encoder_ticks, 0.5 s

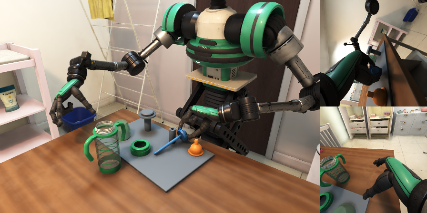R joints 50 25 -27 77 -122 58 -150, 663 -110 113, 0 64 -77, 100 1 1, 96, tips 15 -12 123, 23 106 124, 6 106 125, -10 40 67, -21 39 59. L joints -15 43 2 126 94 -47 -91, 397 144 50, 54 -35 -76, 0 91 -42, 18, tips 15 -23 125, 15 -68 125, 7 -44 64, -10 -41 58, -21 -40 52. Torso joints 239. Base. Camera 920 577 461, -62 -66 -42, -73 69 -1
2619,2336,1735,2925,665,2713,336,96,15,-12,123,23,106,124,6,106,125,-10,40,67,-21,39,59,1879,2533,2068,3485,3116,1508,1011,18,15,-23,125,15,-68,125,7,-44,64,-10,-41,58,-21,-40,52,239,0,0,2048

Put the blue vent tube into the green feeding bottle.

2619,2336,1735,2924,665,2713,336,96,15,-12,123,23,106,124,6,106,125,-10,40,67,-21,39,59,1949,2614,2146,3495,3146,1480,1354,3,16,-38,121,17,-54,122,7,-44,63,-10,-42,56,-21,-41,51,239,0,0,2048
